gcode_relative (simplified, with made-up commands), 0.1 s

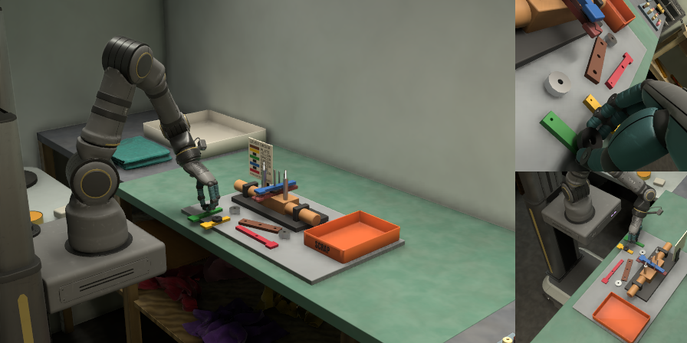R 368 18 42, 0 0 -100, 5 -100 0, 19, tips 13 22 105, 20 54 105, 5 54 106. Base. Camera -522 -1301 711, 59 73 -34, 78 -63 -1

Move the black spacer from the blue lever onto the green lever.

G91 G1 X0.2 Y-0.2 Z-1.9 A0.0 B0.0 C0.0 S20.3
M100 (index) 0.0 0.9 -0.2
